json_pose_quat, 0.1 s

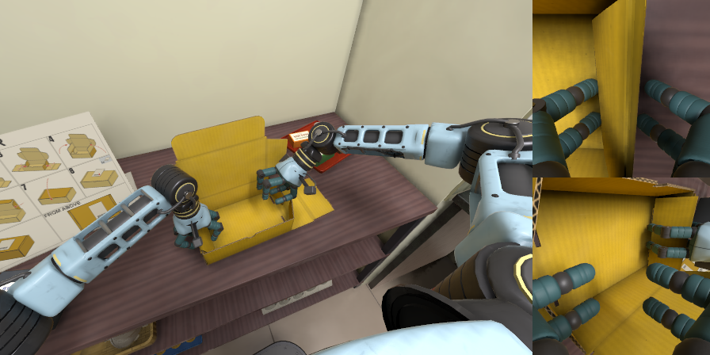R 463 -192 84, 2 73 -68, 0 68 73, 40, tips 19 -29 113, 19 28 112, -19 28 113, -19 -28 112. L 463 0 15, 0 -4 -100, 2 100 -4, 39, tips 19 28 125, 19 -27 126, -19 -27 126, -19 22 123. Base. Camera 120 -36 575, 61 -28 -74, -42 -91 0
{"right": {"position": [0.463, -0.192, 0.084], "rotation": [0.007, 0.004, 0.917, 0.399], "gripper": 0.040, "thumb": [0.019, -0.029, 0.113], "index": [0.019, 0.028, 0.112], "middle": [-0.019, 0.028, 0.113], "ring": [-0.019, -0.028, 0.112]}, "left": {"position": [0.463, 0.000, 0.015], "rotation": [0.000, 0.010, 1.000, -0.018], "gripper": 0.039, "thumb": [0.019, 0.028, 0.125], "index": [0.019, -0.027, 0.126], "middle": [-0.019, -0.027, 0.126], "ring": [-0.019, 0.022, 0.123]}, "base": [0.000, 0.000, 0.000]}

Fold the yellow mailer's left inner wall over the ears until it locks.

{"right": {"position": [0.464, -0.190, 0.078], "rotation": [0.000, 0.001, 0.911, 0.413], "thumb": [0.019, -0.029, 0.112], "ring": [-0.019, -0.036, 0.115]}, "left": {"position": [0.465, 0.005, 0.011], "rotation": [0.001, 0.010, 1.000, 0.000], "gripper": 0.021, "thumb": [0.019, 0.026, 0.124], "index": [0.019, -0.019, 0.123], "middle": [-0.019, -0.019, 0.123], "ring": [-0.019, 0.019, 0.121]}}
